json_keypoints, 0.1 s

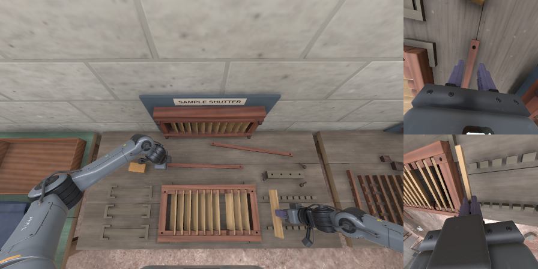R 152 -357 110, 2 35 -94, 2 -94 -35, 7. L 393 196 56, 0 0 -100, 100 -1 0, 34. Base. Head 0 69. Camera 216 0 943, 36 0 -93, 0 -100 0
{"right": {"points": [148.7, -399.1, 222.2, 151.4, -344.1, 114.7, 151.8, -369.3, 105.2]}, "left": {"points": [392.5, 195.9, 176.4, 419.5, 196.1, 56.4, 365.6, 196.7, 56.4]}, "base": [0.0, 0.0, 0.000], "head": [-0.002, 1.200]}

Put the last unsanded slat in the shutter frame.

{"right": {"points": [149.8, -354.7, 220.1, 153.4, -292.8, 116.9, 153.8, -310.7, 108.1]}, "left": {"points": [392.5, 195.8, 176.5, 419.5, 195.9, 56.5, 365.6, 196.5, 56.5]}, "base": [0.1, 0.0, 0.000]}
